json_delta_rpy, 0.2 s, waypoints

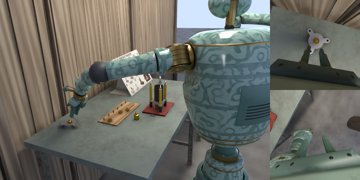R 421 -327 334, -1 0 -100, 17 -99 0, 48. L 448 670 79, 28 32 -91, 75 -66 -1, 30. Base. Camera -775 661 654, 90 -26 -36, -29 -96 -4

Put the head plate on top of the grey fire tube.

{"right": {"position": {"x": 0.7, "y": -0.3, "z": 0.4}, "rotation": {"roll": -0.2, "pitch": -0.5, "yaw": 0.7}}, "left": {"position": {"x": 0.6, "y": 1.9, "z": 0.0}, "rotation": {"roll": 0.2, "pitch": -0.3, "yaw": 0.1}}, "base": {"forward": 0.1, "left": -0.1, "turn_left": 0.0}}
